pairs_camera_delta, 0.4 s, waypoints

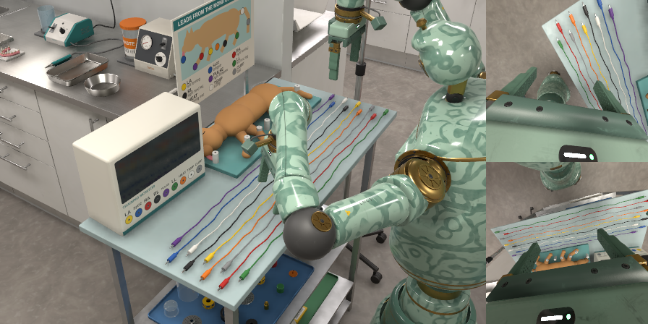R 252 -240 1364, 2 81 58, -55 49 -67, 110. L 62 69 1247, -18 83 53, -25 -56 79, 110. Base. Camera 1003, -2 -81 -58

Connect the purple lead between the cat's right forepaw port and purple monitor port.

R: position x=+0 y=+0 z=+0 | L: position x=+6 y=+20 z=+0 rotation rx=-6.1 ry=+5.5 rz=+3.5 | base forward=+0 left=+0 turn_left=+0.0
